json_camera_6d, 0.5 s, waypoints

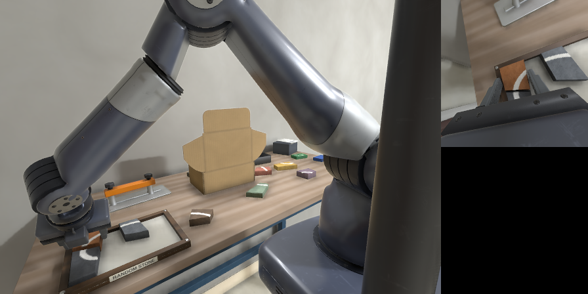R -305 207 457, -27 67 69, 88 -12 46, 58. Base. Camera 322, -5 -98 -21
{"arm": {"position": [-0.305, 0.207, 0.457], "rotation": [-0.394, -0.731, 0.557, 0.877, -0.118, 0.465], "gripper": 0.058}, "base": [0.000, 0.000, 0.000]}

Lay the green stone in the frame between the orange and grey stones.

{"arm": {"position": [-0.248, 0.139, 0.473], "rotation": [-0.501, -0.703, 0.505, 0.798, -0.150, 0.583], "gripper": 0.098}, "base": [0.000, 0.000, 0.000]}
